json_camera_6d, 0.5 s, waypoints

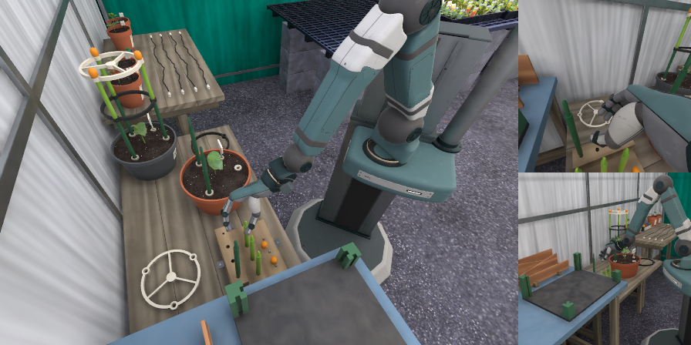R -53 143 663, -18 97 16, -96 -20 17, 32, tips 15 23 124, 24 70 125, 6 70 125. Base. Camera 813, 1 -67 -74
{"arm": {"position": [-0.053, 0.143, 0.663], "rotation": [-0.196, 0.127, -0.972, -0.965, -0.203, 0.168], "gripper": 0.032, "thumb": [0.015, 0.023, 0.124], "index": [0.024, 0.070, 0.125], "middle": [0.006, 0.070, 0.125]}, "base": [0.000, 0.000, 0.000]}

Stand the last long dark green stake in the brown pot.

{"arm": {"position": [-0.055, 0.196, 0.635], "rotation": [-0.132, 0.133, -0.982, -0.984, -0.138, 0.114], "gripper": 0.032, "thumb": [0.015, 0.023, 0.124], "index": [0.024, 0.070, 0.125], "middle": [0.006, 0.070, 0.125]}, "base": [0.000, 0.000, 0.000]}
